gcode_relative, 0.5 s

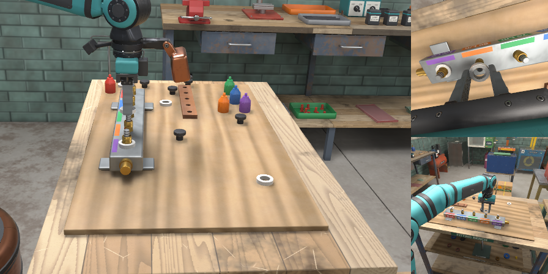R 670 -200 117, -1 0 -100, -7 100 0, 35. Camera 789 -1308 525, 5 92 -40, 100 -4 5

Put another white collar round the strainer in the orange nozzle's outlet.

G91 G1 X0.2 Y0.6 Z-5.2 A0.0 B0.0 C0.0 S27.0
